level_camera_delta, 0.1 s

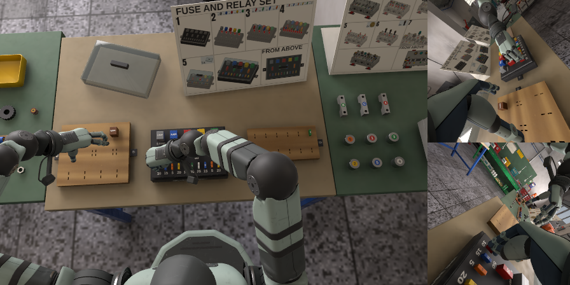R -169 974 240, -9 100 0, -99 -9 -5, 0, tips 14 42 103, 22 43 106, 5 37 102, -9 35 49. L -353 899 268, 0 100 0, -84 0 -54, 81, tips 13 11 103, 20 -89 104, 5 -89 105, -8 -34 55. Base. Camera 1897, -1 95 31, 100 1 0

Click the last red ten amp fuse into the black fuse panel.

R501510499499499499500t501518490i494486494m499495497r500500500 L500500501t500500500i500499500m500500500r500500500 B500500500
